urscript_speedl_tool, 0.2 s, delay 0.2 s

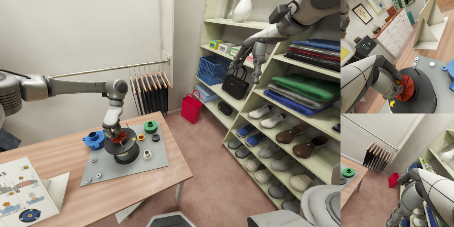R 261 170 399, 0 100 0, -13 0 99, 104, tips 9 -10 133, 25 112 135, 7 113 135, -11 113 131. L -283 479 370, 1 100 0, 20 0 98, 14, tips 16 -35 133, 26 -62 134, 7 -67 135, -11 -44 67. Base. Camera 697, 0 68 73, 100 0 0

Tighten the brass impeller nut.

speedl(in_tool([-0.002, -0.001, 0.000, 0.00, 0.00, 0.00]), a=5) # right
rq_move(0) # right
set_thumb([0.000, 0.000, 0.000]) # right
set_index([0.000, 0.000, 0.000]) # right
set_middle([0.000, 0.000, 0.000]) # right
set_ring([0.000, 0.000, 0.000]) # right
speedl(in_tool([-0.006, -0.002, 0.002, 0.02, 0.00, 2.03]), a=5) # left
rq_move(254) # left
set_thumb([-0.005, 0.046, 0.026]) # left
set_index([0.003, -0.022, 0.007]) # left
set_middle([0.001, -0.020, 0.016]) # left
set_ring([0.000, -0.005, -0.005]) # left
set_base([0.000, 0.000, 0.00])
